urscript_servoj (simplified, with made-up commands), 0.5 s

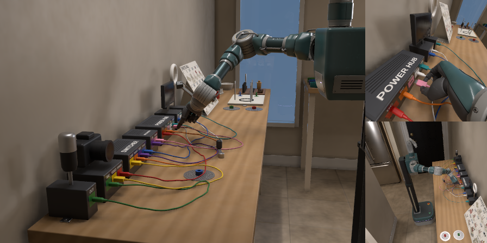R joints 95 38 -126 98 -135 86 -5, 614 -254 65, 53 -4 -84, 1 -100 6, 4, tips 15 33 124, 16 60 125, 7 45 62, -10 43 56, -22 42 51. Torso joints 741. Base. Camera 358 1336 454, 15 -96 -23, -99 -15 -2
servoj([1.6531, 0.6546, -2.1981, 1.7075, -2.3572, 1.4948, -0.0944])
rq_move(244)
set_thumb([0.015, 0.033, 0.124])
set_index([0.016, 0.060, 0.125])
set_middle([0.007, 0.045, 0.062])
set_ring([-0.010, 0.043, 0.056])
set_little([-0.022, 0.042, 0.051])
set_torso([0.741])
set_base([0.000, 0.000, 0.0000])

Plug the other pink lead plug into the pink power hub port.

servoj([1.6312, 0.6463, -2.2016, 1.6905, -2.3690, 1.4833, -0.0826])
rq_move(255)
set_thumb([0.018, 0.044, 0.121])
set_index([0.018, 0.049, 0.121])
set_ring([-0.011, 0.043, 0.056])
set_little([-0.021, 0.041, 0.051])
set_base([0.000, 0.000, 0.0001])
